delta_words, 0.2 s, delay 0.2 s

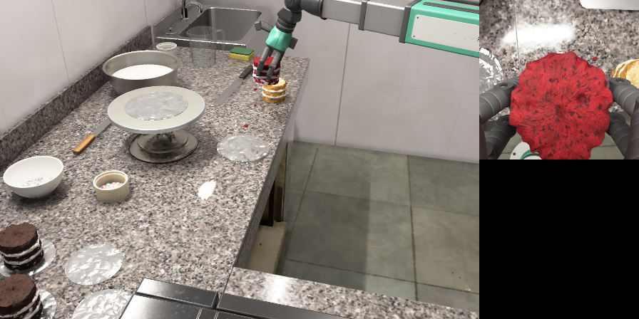R 86 609 1468, -32 94 10, 30 0 95, 60, tips 18 -38 147, 18 38 147, -18 40 147, -18 -38 147. Camera 1632, 0 55 84, 100 0 0

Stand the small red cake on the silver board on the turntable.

R left 53 up 13 near 25 tipaway 2 ccw 3 tipleft 7 close 17t500506499i500491499m500491499r500508499
